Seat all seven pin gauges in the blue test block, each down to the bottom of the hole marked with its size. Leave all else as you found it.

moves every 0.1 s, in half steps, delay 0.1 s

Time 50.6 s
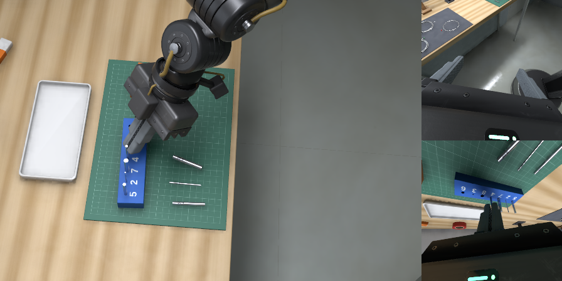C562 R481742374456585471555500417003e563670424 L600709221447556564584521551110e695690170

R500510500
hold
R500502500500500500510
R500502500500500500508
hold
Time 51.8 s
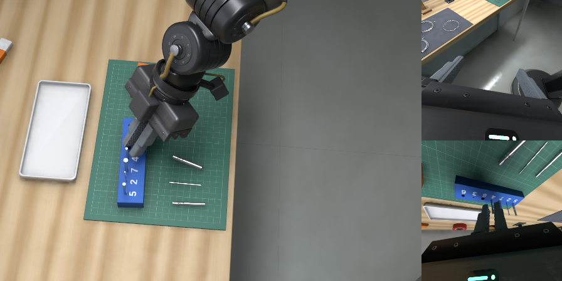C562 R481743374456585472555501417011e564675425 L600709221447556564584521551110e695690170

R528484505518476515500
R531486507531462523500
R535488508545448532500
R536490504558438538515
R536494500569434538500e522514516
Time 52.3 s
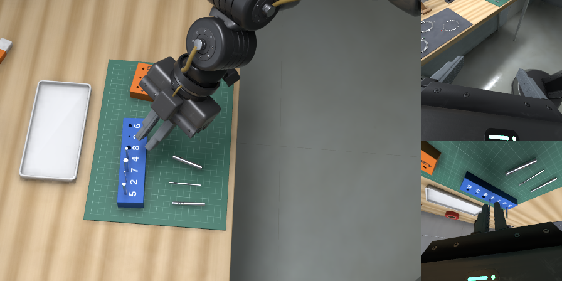C562 R488739376448583478575531441011e571693428 L600709221447556564584520551110e695690170

R537496496577430535500e513480516
R537496494584430528500
R538496492587434523500
R538502490591436515500
R539510486594438510500
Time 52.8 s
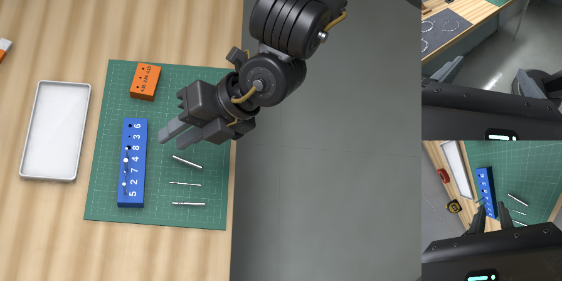C562 R497738375434576499573564525026e569684429 L600709221447556564584521551110e695690170

R538518488593442501500
R537524488590448495500
R533528487581456491500e404362326
R527528486565466489500e420398310
R517520493544478489500e451434346
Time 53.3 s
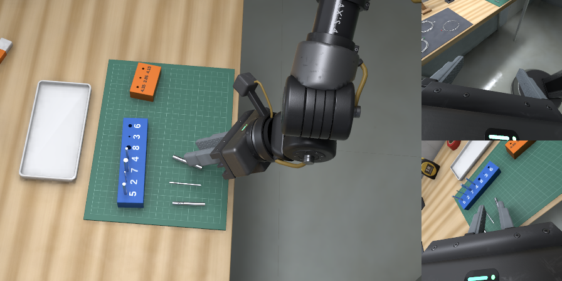C562 R506744372430568523545518587026e548652396 L600709221447556564584521551110e695690170

R511512496528488492500e473462394
Re489482445 L502498502
R502502500504498499500
hold
hold
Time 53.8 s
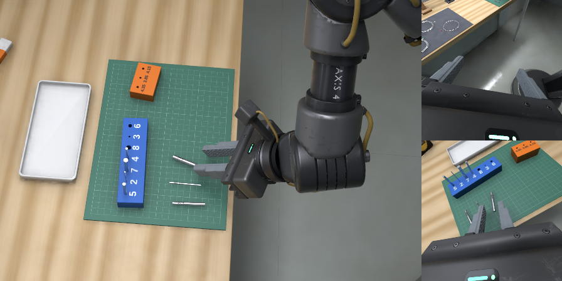C562 R508746371431566529538500592026e544647381 L600708221447556564584521551110e695690170

hold
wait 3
R500500502
hold
R500500502500502500500
hold
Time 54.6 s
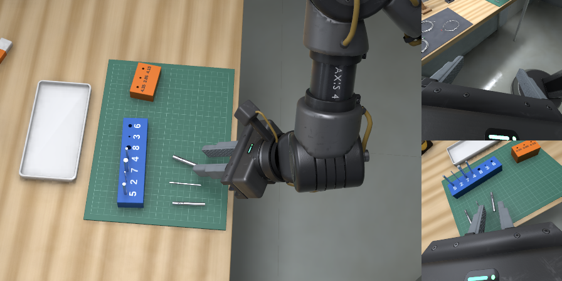C562 R508746371431566529538500592026e544647381 L600709221447556564584521551110e695690170

hold
hold
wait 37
R498506502500500500493
R493514505
R489522506500500500493
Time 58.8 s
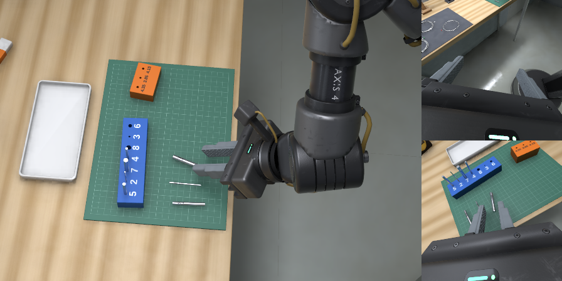C562 R508747371431566529539500592024e544648381 L601709221447556564584521551110e695690170

R489524506
R489522504
R491518505
R495512503
R500506502500500500497
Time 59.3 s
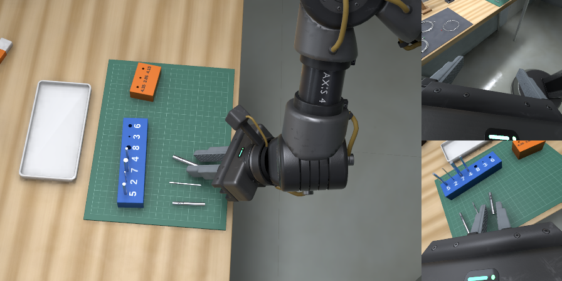C562 R505752372431566529539500592019e543652382 L600709221447556564584521551110e695690170

R500504500500500500497
hold
R500504500498500498493
hold
R500504502500500500497
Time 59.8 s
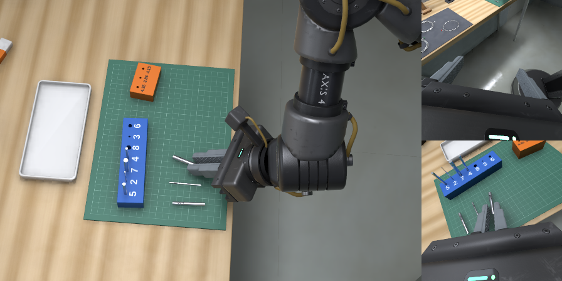C562 R505752372431566529539500592009e544652383 L601709221447556564584521551110e695690170

R500504500500500500500
R498504500500500500497
hold
hold
R498494500498502500500
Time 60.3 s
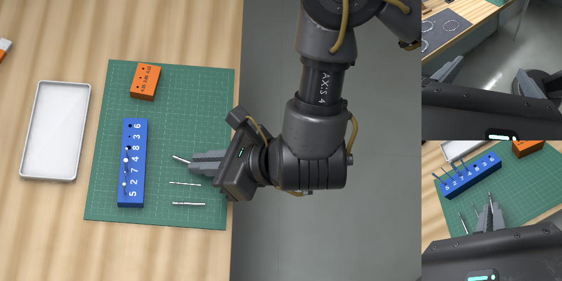C562 R505752373431566529539500592007e543652382 L601709221447556564584521551110e695690170

R498480500492504501500
R491458503479512507500
R487442508461524514500
R476436510442536519500
R465442512428544520500
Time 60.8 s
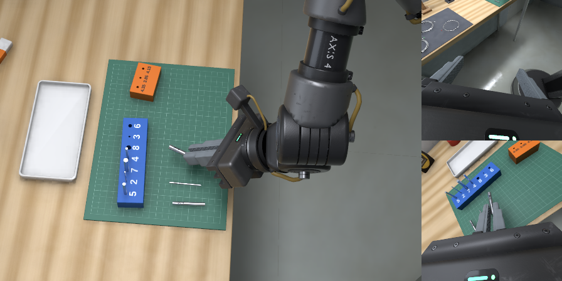C562 R502742374430567523552525582007e551648399 L601709221447556564584521551110e695690170

R464458510426544518500
R470478507435540511500
R473488504444536509500e539546559
R471490501442536508500e527498531
R463494504428546508500e529470523
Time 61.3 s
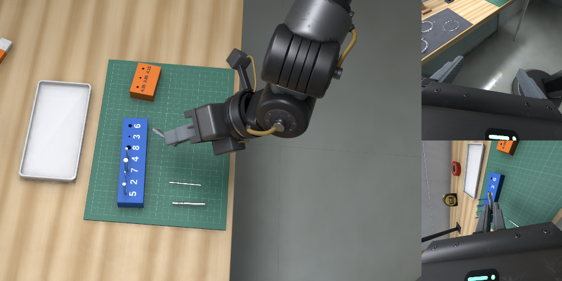C562 R494736375428569509568566533007e564660422 L600709221447556564584520551110e695690170

R456502507408558503500
R452510508397566497500
R453512504398566493500
R461512502409558489500
R472510499425548487500
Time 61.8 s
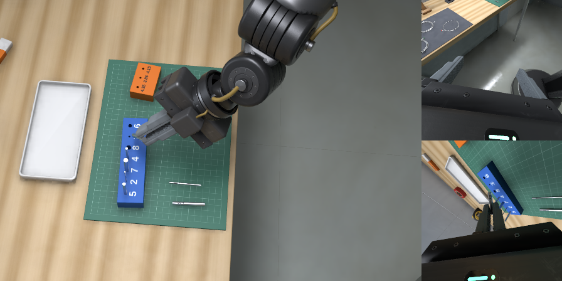C562 R483738376430571489562553443007e568659427 L600709221447556564584521551110e695690170

R484508497447534489500
R494506497467522492500
R498504500485510495500
hold
hold
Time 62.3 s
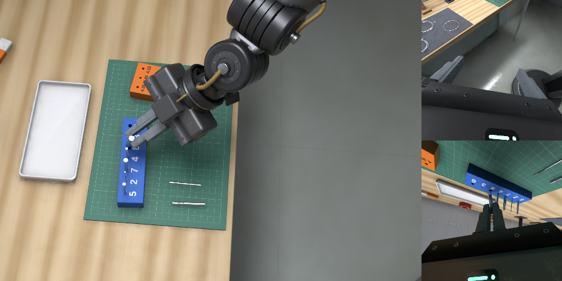C562 R481739376432571482553531421007e569660427 L600709221447556564584521551110e695690170

hold
R502502498
R502504498500500500500
R502504500
R500504500
R500504500
hold
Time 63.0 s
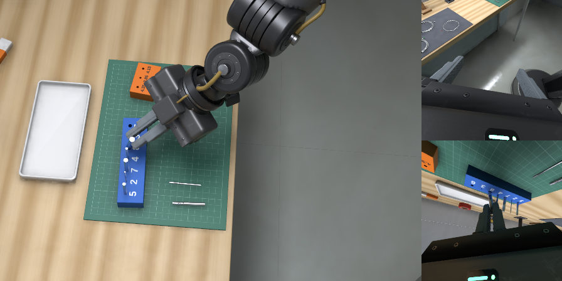C562 R481740376432571482553531421007e568661427 L600709221447556564584521551110e695690170

hold
R502500498
hold
R502500498498500498500
R500500500489500492500
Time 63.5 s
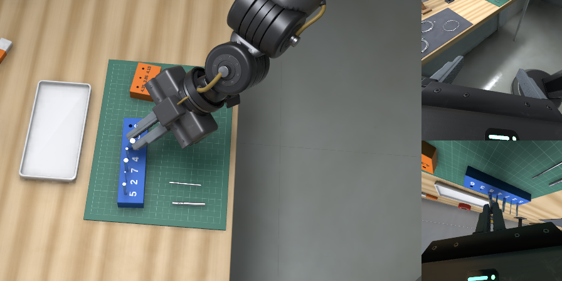C562 R482741376432571482553530421007e568661427 L600709221447556564584521551110e695690170

R497498504480500487500
R495498507476500484500
R495500507476500484500
R497500508474500484500
R497500508476500486500
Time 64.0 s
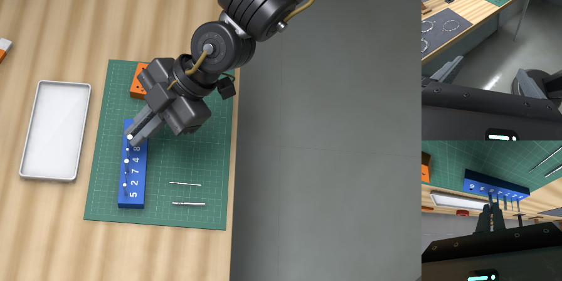C562 R481741377442575468555507417007e569660428 L600709221447556564584521551110e695690170

R497500506485500491500
R497502504
hold
hold
hold
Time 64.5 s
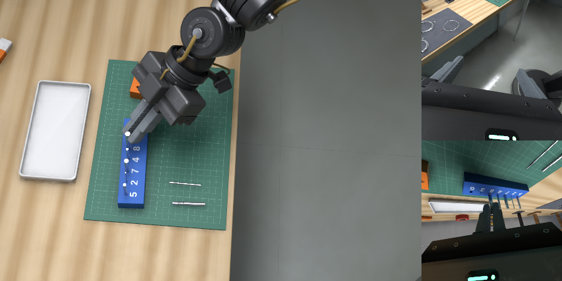C562 R480741378445574463556500417007e569660428 L600709221447556564584521551110e695690170

hold
R500502500
R500506500
R500510500
R500510500
R500510500
R500508502
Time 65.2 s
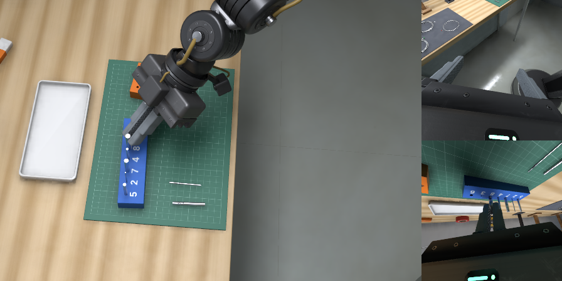C562 R480743378445574463556500417007e569662428 L600709221447556564584521551110e695690170

hold
R500502500500500500508
hold
hold
R500500500
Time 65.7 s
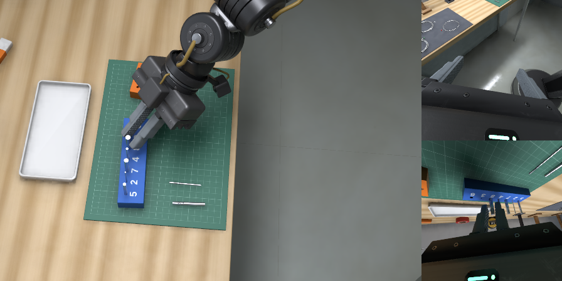C562 R480744378445574463556500417015e569662428 L600709221447556564584521551110e695690170

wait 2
R504496503
R508492503
R511486506506496503500
R517484505513488508500
R526482502525476518500
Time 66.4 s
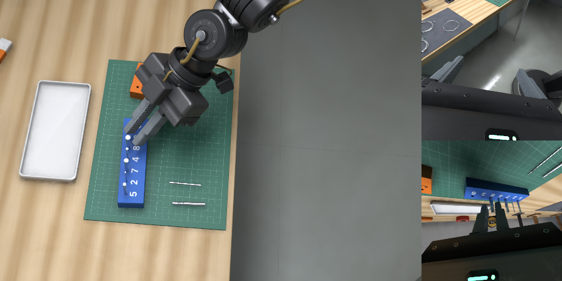C562 R482742379444575464558504419015e570658428 L600709221447556564584521551110e695690170

R531482499538462527500
R534488493555448534500
R535492486570438540506
R536494480582432542500e495460481
R536492478589428539500
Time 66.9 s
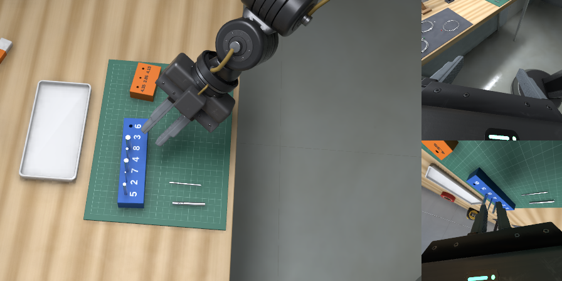C562 R490739377436572474576555467021e572648427 L600709221447556564584521551110e695690170

R537492476591428536500
R539494474594428532500
R539504472599428527500
R539512470600430521500e463506465
R538520470597434514500e455514456
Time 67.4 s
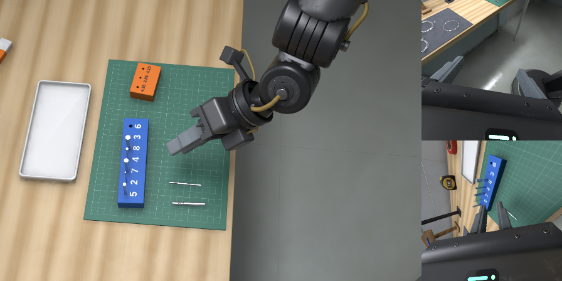C562 R500739370429570491550559563021e566645420 L601708221447556564584521551110e695690170

R536524469591438511500e448524449
R531528473580448507500e445528442
R526528480566458503500e444510424
R519524485547472500500e452494421
R512518488529482499500e467490434
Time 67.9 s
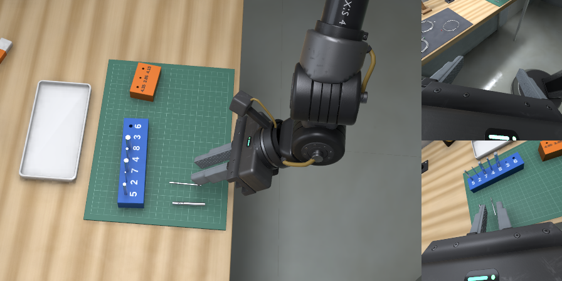C562 R507745364426567505512506599021e553648404 L600709221447556564584521551110e695690170

R507508493514492500500e482494462
Re494498487
R502500500500500500500
hold
R500500500
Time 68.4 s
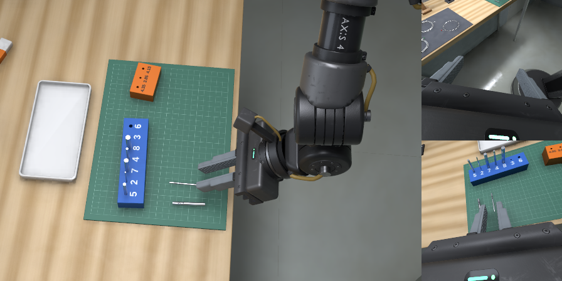C562 R508746363425566506508500600021e551647399 L600708221447556564584521551110e695690170

R498502500500500500493
R495508503
R491516505500500500493
R487524504
R488524502
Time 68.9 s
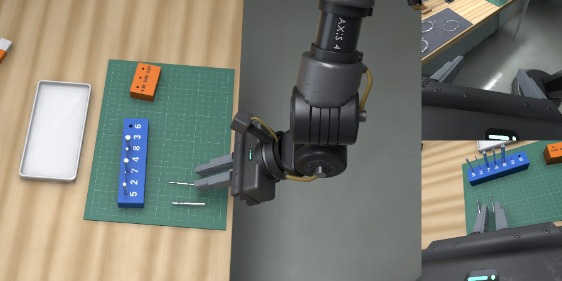C562 R506749364426566506508500600014e551650400 L601709221447556564584521551110e695690170

R490520500
R494514501
R496508501500500500497
R500504500500500500497
hold
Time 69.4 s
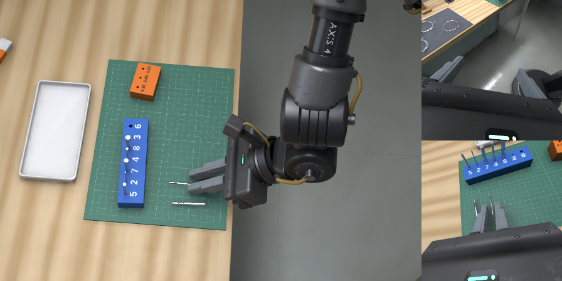C562 R505752364425566506508500600011e550653401 L601708221447556564584521551110e695690170

R500504500
hold
R500504500500500498496
hold
R500504502500500498497
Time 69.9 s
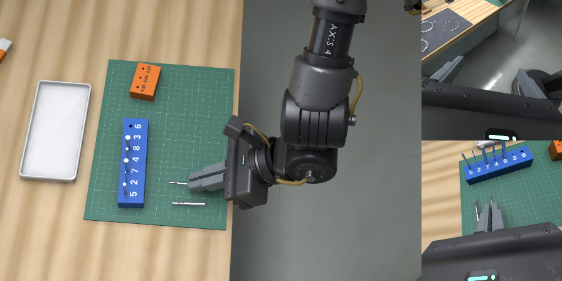C562 R505752364425566506508500600004e550653400 L601709221447556564584521551110e695690170

hold
hold
R500504502
R500504502500500500500
hold
hold
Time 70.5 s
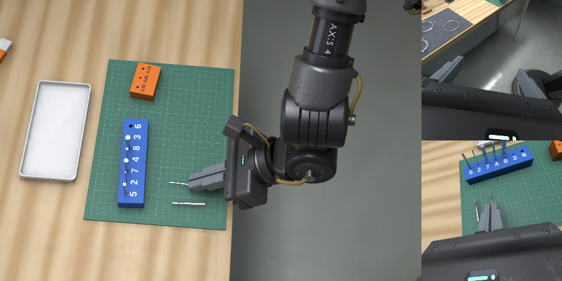C562 R505752364425566506508500600002e550653401 L601709221447556564584521551110e695690170

R500496502498500498500
R497484504494504499500
R493464507482512501500
R488450512469524503500
R481442519449538502500e545480560
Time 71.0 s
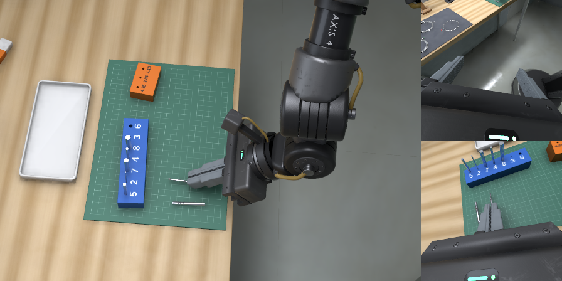C562 R504748365426567504513508599002e555652409 L600709221447556564584520551110e695690170

R471444526433550499500e549480559
R464450533419562499500e553480560
R460460536411568497500e549482549
R458476535408572495500
R458492533406574490500
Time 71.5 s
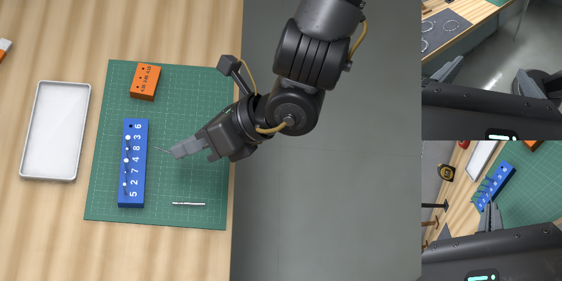C562 R496736372427568497555561557002e567647422 L601709221447556564584521551110e695690170

R461502530407574488500
R461506530407574486500
R463510526411574485500
R466510523416570484500
R473512516428560484500
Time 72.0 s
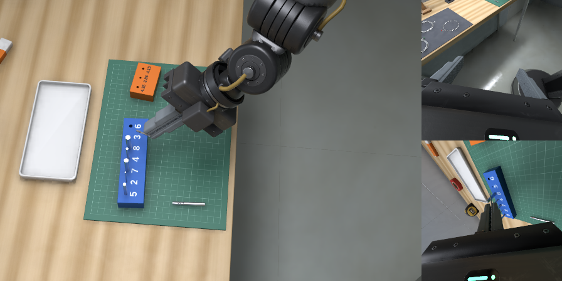C562 R486737379430570487568561461002e570653427 L600708221447556564584521551110e695690170

R480510511441550486500
R489508504461534489500
R496506501477522494500
R500502500488510496500
hold
